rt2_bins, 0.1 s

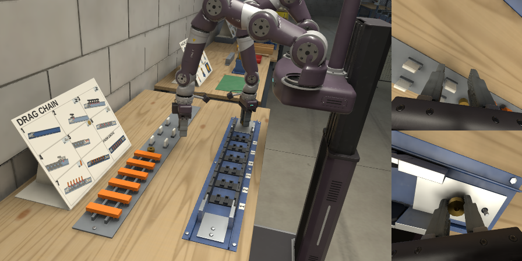R 246 -167 27, 0 0 -100, 49 -87 0, 27. L 466 137 81, 0 0 -100, -38 92 0, 42. Base. Camera 160 1268 656, 20 -88 -44, -97 -25 7

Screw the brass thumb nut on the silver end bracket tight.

0 128 128 128 128 128 126 252 128 128 128 128 128 128 142 128 128 128
